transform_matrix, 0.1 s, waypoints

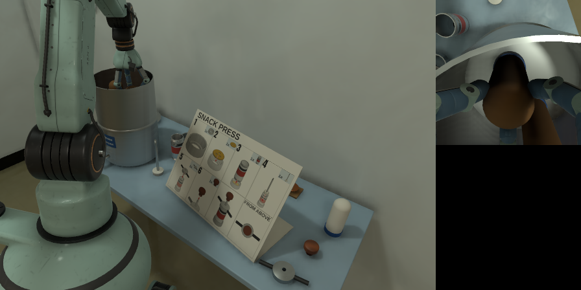R 444 108 287, 0 -3 -100, -12 99 -2, 42, tips 0 -29 146, 25 15 146, -25 14 146. Base. Camera -447 -391 727, 81 16 -56, 22 -97 4
matrix: -0.993 -0.121 -0.003 0.444 -0.121 0.992 -0.025 0.108 0.006 -0.025 -1.000 0.287; gripper: 0.042; thumb: 0.000 -0.029 0.146; index: 0.025 0.015 0.146; middle: -0.025 0.014 0.146
base: 0.000 0.000 0.000

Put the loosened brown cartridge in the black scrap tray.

matrix: -0.616 -0.788 -0.002 0.444 -0.787 0.616 -0.027 0.108 0.023 -0.016 -1.000 0.290; gripper: 0.028; thumb: 0.000 0.000 0.132; index: -0.009 -0.005 0.124; middle: 0.008 -0.005 0.125
base: 0.000 -0.001 0.000
